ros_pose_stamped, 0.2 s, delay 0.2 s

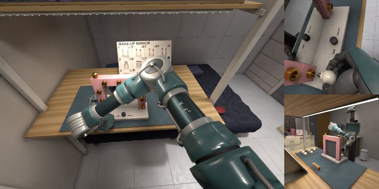R 541 64 67, 76 21 -62, -17 -85 -50, 26, tips 15 25 124, 24 66 125, 6 66 125, -10 43 56, -22 42 51. Base. Head -17 45. Camera 132 -25 594, 68 -21 -71, -29 -96 0
pose: {position: {x: 0.5412, y: 0.0638, z: 0.0674}, orientation: {x: -0.880, y: 0.184, z: -0.390, w: 0.200}}
gripper: {position: 0.0264}
thumb: {thumb_x: 0.0151, thumb_y: 0.0246, thumb_z: 0.1244}
index: {index_x: 0.0237, index_y: 0.0657, index_z: 0.1253}
middle: {middle_x: 0.0059, middle_y: 0.0663, middle_z: 0.1252}
ring: {ring_x: -0.0101, ring_y: 0.0433, ring_z: 0.0558}
little: {little_x: -0.0221, little_y: 0.0420, little_z: 0.0506}
base: {forward: 0.0000, left: 0.0000, turn_left: 0.000}
head: {pan: -0.299, tilt: 0.780}

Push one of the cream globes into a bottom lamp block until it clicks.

pose: {position: {x: 0.5459, y: 0.0634, z: 0.0674}, orientation: {x: -0.872, y: 0.190, z: -0.408, w: 0.194}}
gripper: {position: 0.0119}
thumb: {thumb_x: 0.0154, thumb_y: 0.0377, thumb_z: 0.1213}
index: {index_x: 0.0227, index_y: 0.0587, index_z: 0.1235}
middle: {middle_x: 0.0058, middle_y: 0.0600, middle_z: 0.1232}
ring: {ring_x: -0.0102, ring_y: 0.0435, ring_z: 0.0557}
little: {little_x: -0.0217, little_y: 0.0421, little_z: 0.0505}
base: {forward: -0.0002, left: -0.0001, turn_left: 0.000}
